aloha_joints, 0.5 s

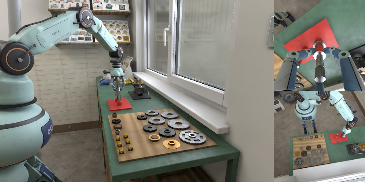R joints -44 51 71 -6 52 19, 431 438 107, 0 0 -100, 87 49 0, 26, tips 0 -21 146, 19 11 146, -17 10 145. Torso joints 280. Base. Camera 257 -753 403, 25 93 -26, 97 -26 -2
[-0.768, 0.894, 1.236, -0.113, 0.915, 0.323, 0.18, 0.000, -0.021, 0.146, 0.019, 0.011, 0.146, -0.017, 0.010, 0.145, 0.280, 0.000, 0.000, 0.000]

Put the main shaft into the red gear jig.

[-0.763, 0.928, 1.241, -0.115, 0.875, 0.323, 0.08, 0.000, 0.010, 0.127, -0.018, -0.013, 0.114, 0.018, -0.010, 0.117, 0.280, 0.000, 0.000, 0.000]
